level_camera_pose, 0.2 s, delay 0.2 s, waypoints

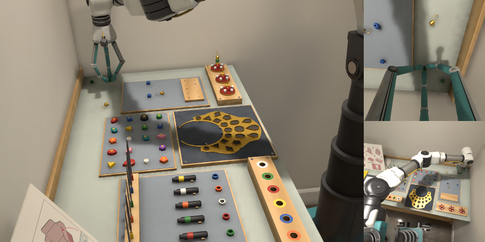R -279 615 1299, -1 100 5, -94 -3 33, 10, tips 0 -10 199, 10 6 199, -10 5 199. Base. Camera 658, -2 53 85, 100 4 0
R430654575499600505406497533010t500500500i500500500m500500500 B500500500

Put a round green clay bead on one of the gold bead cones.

R458646568498600505403497525000t500506498i490494496m511494496 B500500499
